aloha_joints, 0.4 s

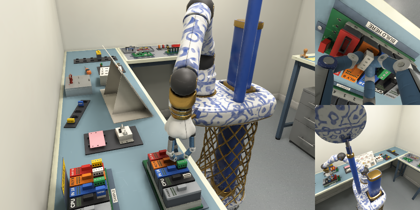R joints -56 41 1 83 -3 57 -33, 358 438 91, 1 -3 -100, -3 100 -3, 7, tips 0 -15 145, 3 9 142, -6 8 143. Torso joints 582. Base. Camera 605 1001 578, -27 -85 -45, -95 30 0
[-0.973, 0.710, 0.022, 1.457, -0.051, 0.992, -0.579, 0.05, 0.000, -0.015, 0.145, 0.003, 0.009, 0.142, -0.006, 0.008, 0.143, 0.582, 0.000, 0.000, 0.000]

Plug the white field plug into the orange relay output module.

[-0.971, 0.706, 0.024, 1.455, -0.050, 1.002, -0.579, 0.21, 0.000, 0.014, 0.126, -0.023, -0.012, 0.116, 0.021, -0.012, 0.116, 0.582, 0.000, 0.000, 0.000]
